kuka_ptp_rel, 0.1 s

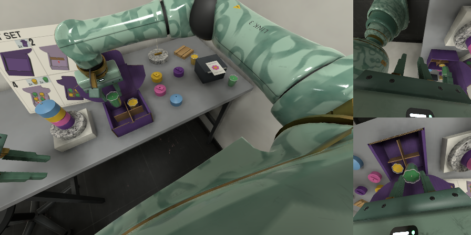R joints 98 12 -99 83 114 -96 105, 525 -20 139, 15 -2 -99, 6 100 -1, 41. L joints 64 64 -56 125 133 -97 -21, 357 192 175, -14 -49 -86, 96 -28 1, 30. Torso joints 346. Base. Camera 122 -37 518, 45 -28 -85, -53 -85 0

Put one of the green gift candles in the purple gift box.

R: PTP_REL {A1 -0.84, A2 -0.42, A3 -0.06, A4 -1.06, A5 -0.83, A6 0.50, A7 -0.71}
R: GRIP(34.7)
L: PTP_REL {A1 0.03, A2 -0.05, A3 -0.02, A4 -0.03, A5 -0.01, A6 -0.03, A7 0.04}
